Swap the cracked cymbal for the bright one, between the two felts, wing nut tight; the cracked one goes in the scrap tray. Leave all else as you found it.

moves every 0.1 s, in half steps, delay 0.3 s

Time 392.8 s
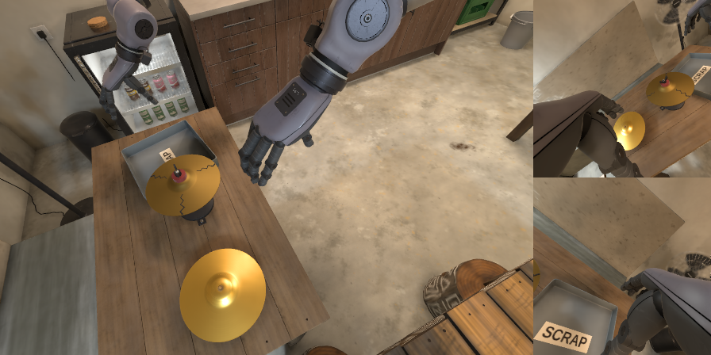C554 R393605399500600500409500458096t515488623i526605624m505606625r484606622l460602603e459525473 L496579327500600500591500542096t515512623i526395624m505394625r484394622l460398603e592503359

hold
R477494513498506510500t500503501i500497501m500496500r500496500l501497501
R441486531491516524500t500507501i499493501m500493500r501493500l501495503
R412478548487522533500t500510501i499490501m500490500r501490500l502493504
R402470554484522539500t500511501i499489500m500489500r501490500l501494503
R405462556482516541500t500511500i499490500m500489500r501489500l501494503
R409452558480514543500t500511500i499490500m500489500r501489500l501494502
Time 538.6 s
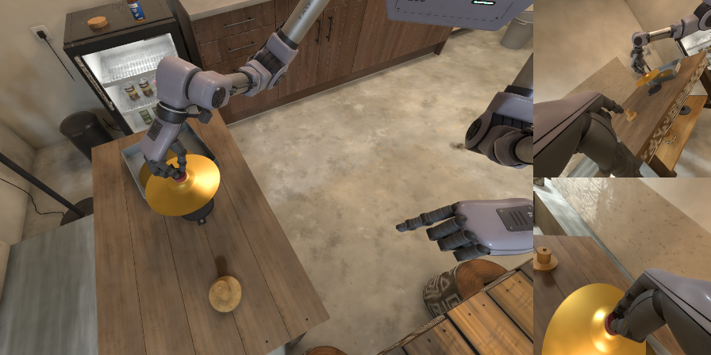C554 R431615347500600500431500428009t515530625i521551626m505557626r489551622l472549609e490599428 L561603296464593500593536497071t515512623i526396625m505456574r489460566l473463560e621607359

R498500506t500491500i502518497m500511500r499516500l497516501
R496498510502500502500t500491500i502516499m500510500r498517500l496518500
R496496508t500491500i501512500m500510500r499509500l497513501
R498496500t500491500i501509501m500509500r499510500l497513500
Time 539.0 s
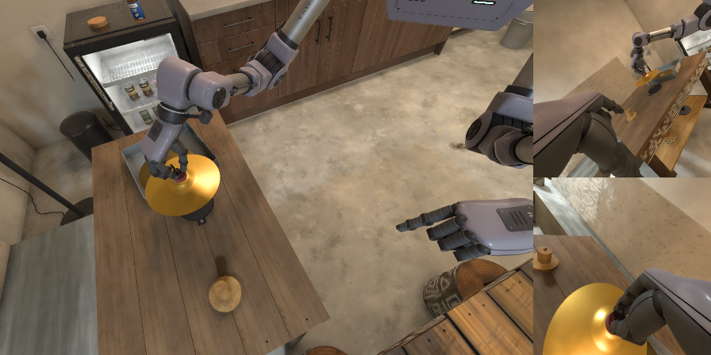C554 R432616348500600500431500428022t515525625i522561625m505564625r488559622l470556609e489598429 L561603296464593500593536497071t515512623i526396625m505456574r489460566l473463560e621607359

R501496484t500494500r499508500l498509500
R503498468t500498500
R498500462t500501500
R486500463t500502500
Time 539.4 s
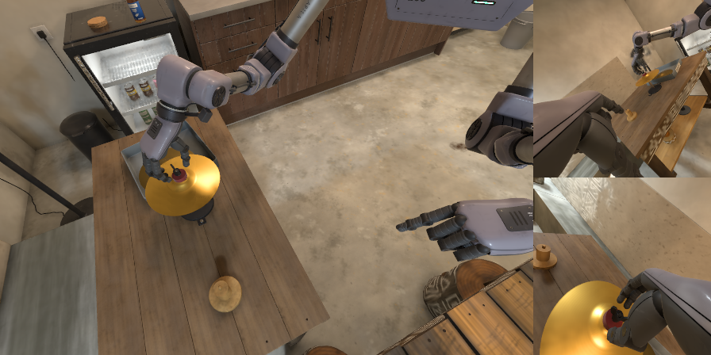C554 R431615348499600500431500428047t515515625i523577625m505576625r487573622l466575610e489598428 L561603297464593500593536497071t515512623i526396625m505456574r489460566l473463560e621607359

R473498473
R469500481
R466500493t500503500
R466500505t499504500
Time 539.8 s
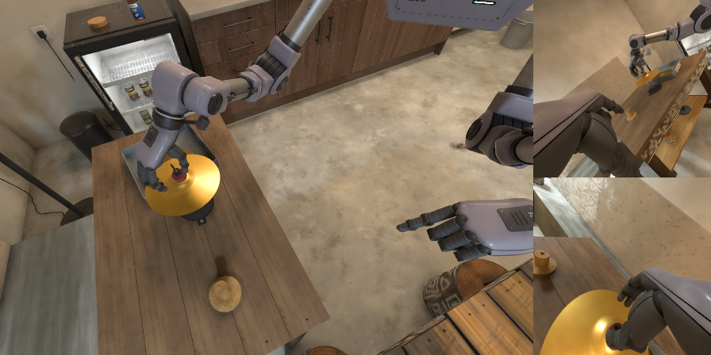C554 R430615341500600501431500428050t515513625i523578625m505578625r486578622l465579609e491597418 L561603296464593500593536497071t515512623i526396625m505456574r489460566l473463560e621607359

R471500519t498505499
R479500529t495505499
R491502534t494504499
R505502532
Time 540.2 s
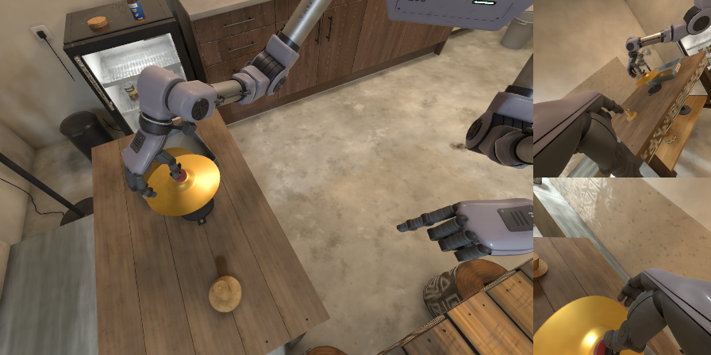C554 R424615339500600500431500428050t519513625i523578625m505578625r486578622l465579609e488594417 L561603296464593500593536497071t515512623i526396625m505456574r489460566l473463560e621607359

R517504529t495498500
R527504523
R532502509t498494501
R532502495t500494501
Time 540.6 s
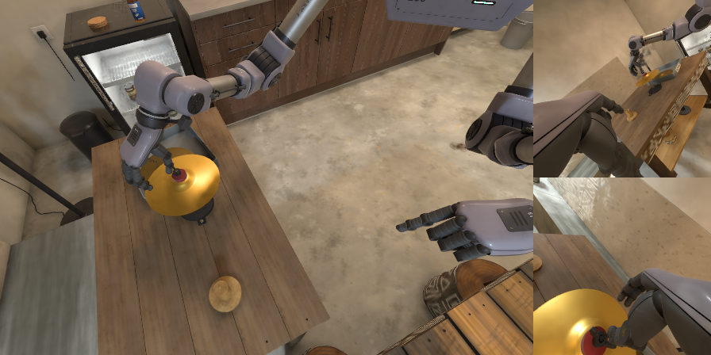C554 R422615345499600500431500428042t515521624i523578625m505578625r486578622l465579609e486595424 L561603296464593500593536497071t515512623i526396625m505456574r489460566l473463560e621607359

R527500483t502494501
R521500475
R509498470t504497500
R497498468t504499500
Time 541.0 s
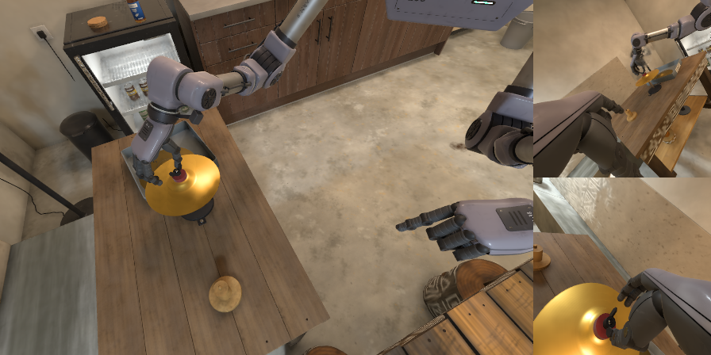C554 R428615347499600500431500428047t511517624i523578625m505578625r486578622l465579609e489598426 L561603297464593500593536497071t515512623i526396625m505456574r489460566l473463560e621607359

R485498471t505501500
R477498477
R470500489t504505500
R468500501t502507500
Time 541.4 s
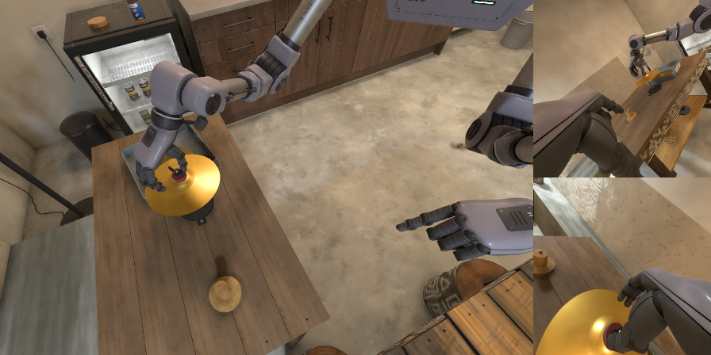C554 R429615341500600501431500428053t513510624i523578625m505578625r486578622l465579609e491597418 L561603297464593500593536497071t515512623i526396625m505456574r489460566l473463560e621607359

R469500515t500508500
R477500525t497508499
R487502533
R498502536t495502499
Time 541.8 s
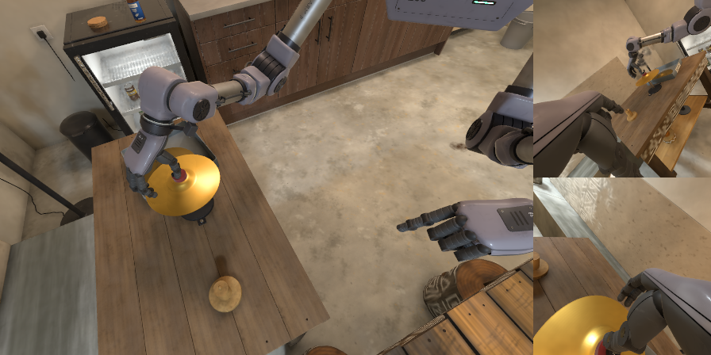C554 R424615339500600500431500428052t520511625i523578625m505578625r486578622l465579609e488594417 L561603296464593500593536497071t515512623i526396625m505456574r489460566l473463560e621607359

R511504532t494499500
R521504527t493495501
R529504515t494493501
R532502501t497492501
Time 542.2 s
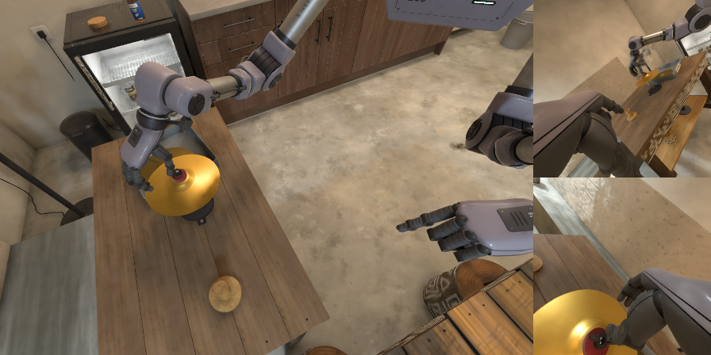C554 R422615345499600500430499428040t519523623i523578625m505578625r486578622l465579609e486595424 L561603296464593500593536497071t515512623i526396625m505456574r489460566l473463560e621607359

R529500485t500493500
R523500477t501494500
R513500473t503495500
R503498470
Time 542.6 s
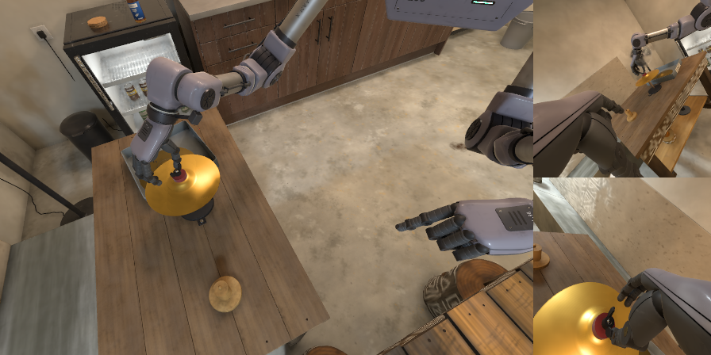C554 R428616347499600500431500428047t511516624i523578625m505578625r486578622l465579609e489597426 L561603297464593500593536497071t515512623i526396625m505456574r489460566l473463560e621607359

R489498470t505500501
R479500475t505502501
R473500485t505505501
R470500497t503508500
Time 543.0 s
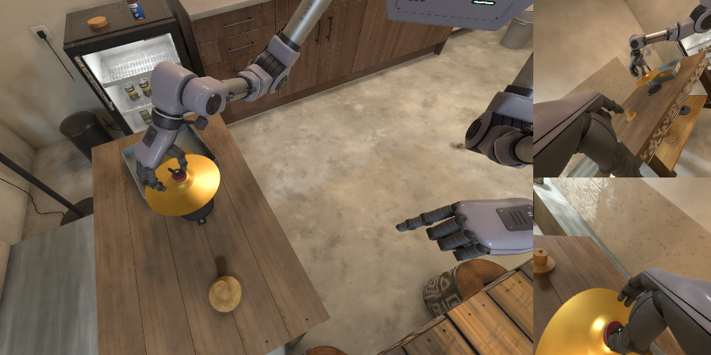C554 R429616342500600501431500428053t512510624i523578625m505578625r486578622l465579609e491597419 L561603297464593500593536497071t515512623i526396625m505456574r489460566l473463560e621607359

R470500511t501510500
R471500521t498510499
R481500531t496508499
R492502536t495504499
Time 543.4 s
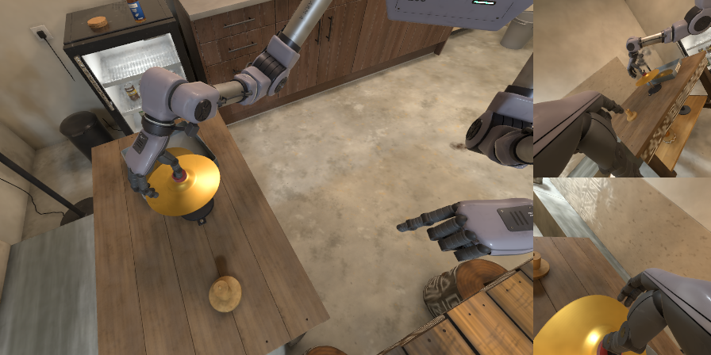C554 R425616339500600500431500428053t519510625i523578625m505578625r486578622l465579609e489595416 L561603296464593500593536497071t515512623i526396625m505456574r489460566l473463560e621607359

R509502532t494501500
R519504527t493497500
R527504519t494494500
R532504509t496492501
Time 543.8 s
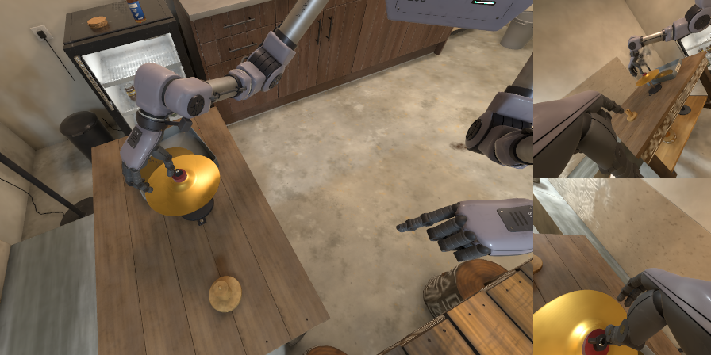C554 R422616344499600500430500428041t519522624i523578625m505578625r486578622l465579609e487595423 L561603296464593500593536497071t515512623i526396625m505456574r489460566l473463560e621607359

R532502493t499491501
R527500481t501492501
R517498473
R505498470t503496500
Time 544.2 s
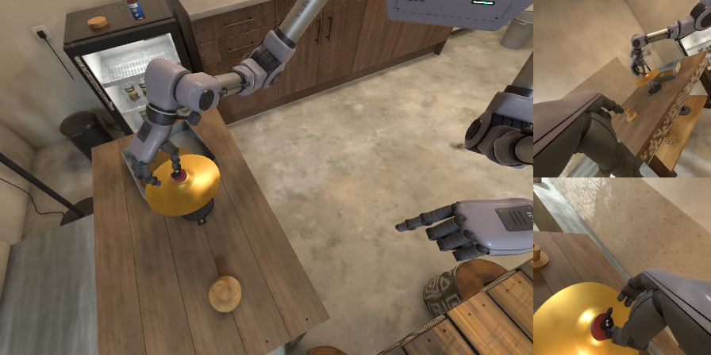C554 R427616348499600500431500428044t511519624i523578625m505578625r486578622l465579609e489597427 L561603297464593500593536497071t515512623i526396625m505456574r489460566l473463560e621607359

R493498470t504499500
R481500473t505501500
R473500481t505504500
R468500493t504507500
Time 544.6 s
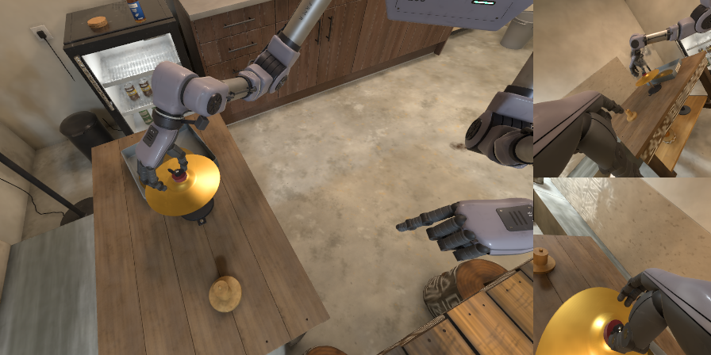C554 R430616342500600501431500428053t511510624i523578625m505578625r486578622l465579609e491598420 L561603297464593500593536497071t515512623i526396625m505456574r489460566l473463560e621607359

R468498507t502509500
R471498519t499509500
R479500529t496508500
R488502536t495506500
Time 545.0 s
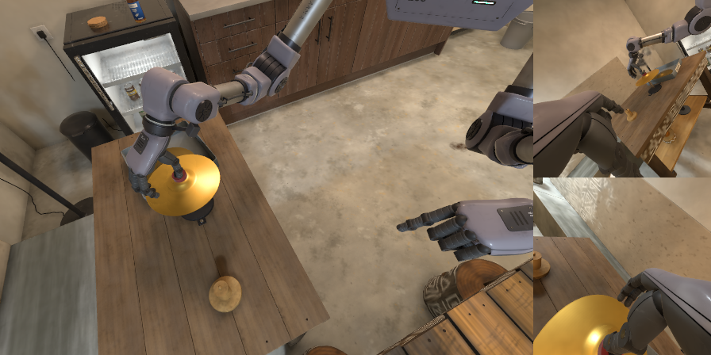C554 R425616339500600500431500428054t518510624i523578625m505578625r486578622l465579609e489595416 L561603296464593500593536497071t515512623i526396625m505456574r489460566l473463560e621607359

R503502534t495502500
R515502529t494499500
R525502521t494496500
R531502513t495493500
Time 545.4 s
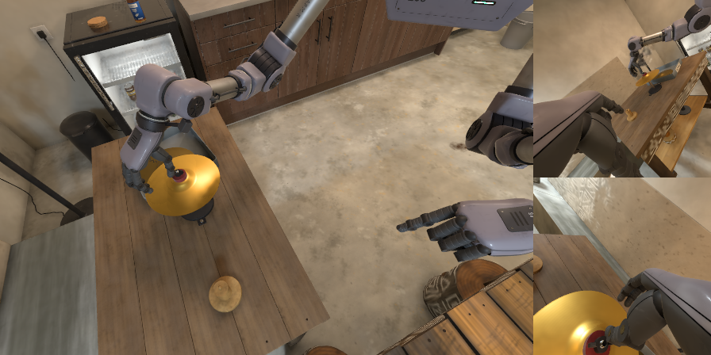C554 R422616344499600500430500428042t519521624i523578625m505578625r486578622l465579609e487595423 L561603296464593500593536497071t515512623i526396625m505456574r489460566l473463560e621607359

R532502499t498492500
R529500483t500492500
R519500473t502493500
R511500470
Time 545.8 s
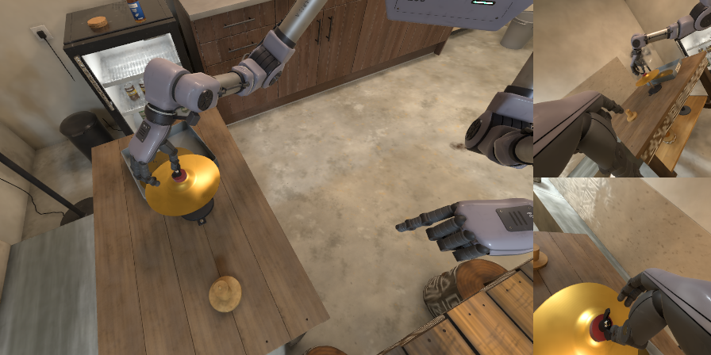C554 R426616348499600500431500428043t512520624i523578625m505578625r486578622l465579609e488597427 L561603297464593500593536497071t515512623i526396625m505456574r489460566l473463560e621607359

R505500480t504497500
R502498490t505500500
Rt504502501
Rt504504501
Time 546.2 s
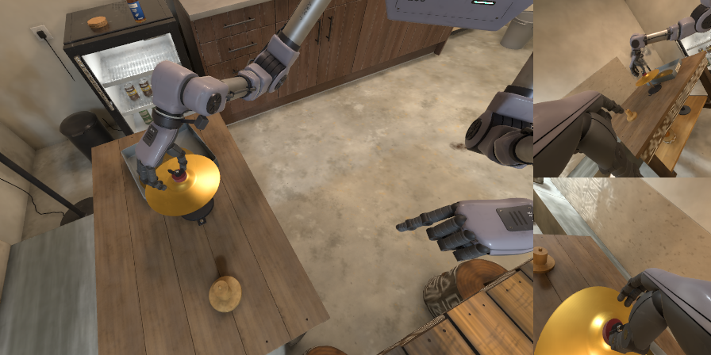C554 R430616343500600500431500428052t511511624i523578625m505578625r486578622l465579609e491598421 L561603297464593500593536497071t515512623i526396625m505456574r489460566l473463560e621607359

Rt503505501
Rt503506500
hold
Rt502505500
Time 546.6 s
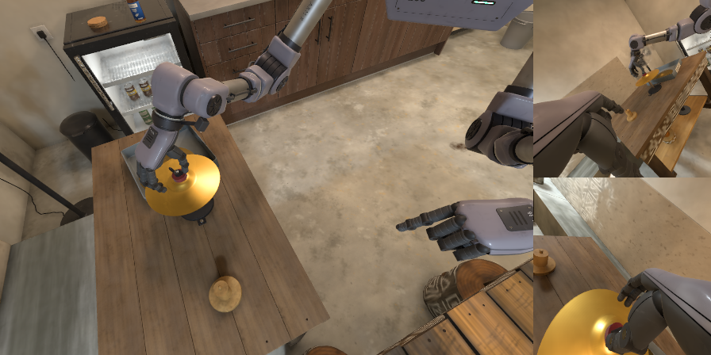C554 R430616343499600501431500428052t515511625i523578625m505578625r486578622l465579609e491598421 L561603297464593500593536497071t515512623i526396625m505456574r489460566l473463560e621607359

Rt502505500
hold
Rt501504499
hold
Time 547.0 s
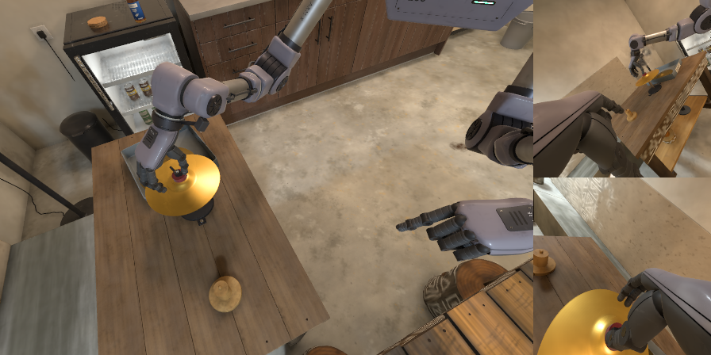C554 R430616343499600500431500428049t516514625i523578625m505578625r486578622l465579609e491598421 L561603297464593500593536497071t515512623i526396625m505456574r489460566l473463560e621607359

R498500498t500504499
R496500492
R493498486
R487496485
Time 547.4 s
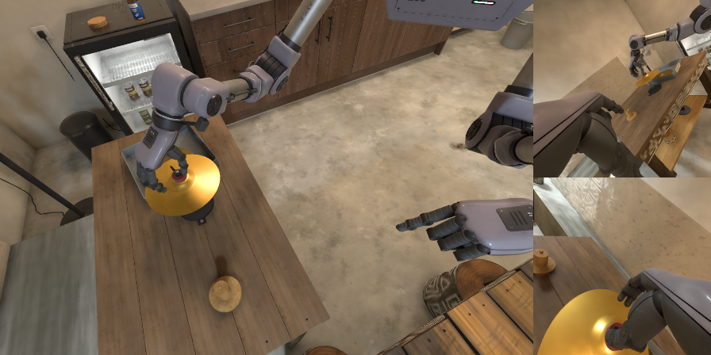C554 R430616343499600500431500428048t516515624i523578625m505578625r486578622l465579609e491598421 L561603297464593500593536497071t515512623i526396625m505456574r489460566l473463560e621607359

R485498487
R482498491
R482496493
R482496497t500508500
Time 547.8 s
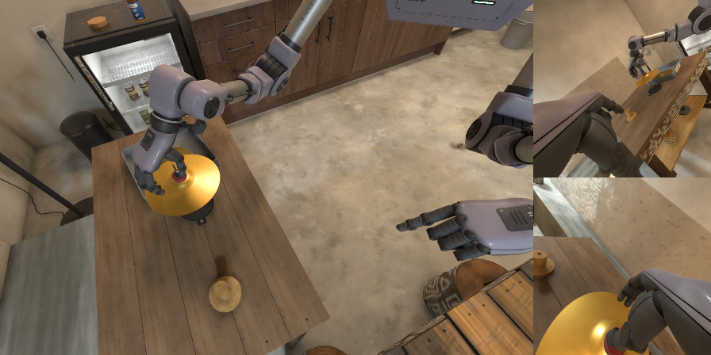C554 R429616340500600501431500428050t515514624i523578625m505578625r486578622l465579609e491597418 L561603297464593500593536497071t515512623i526396625m505456574r489460566l473463560e621607359

R482498499t499510500
R484496499t498512500
R484496501t497514499
Rt496515499
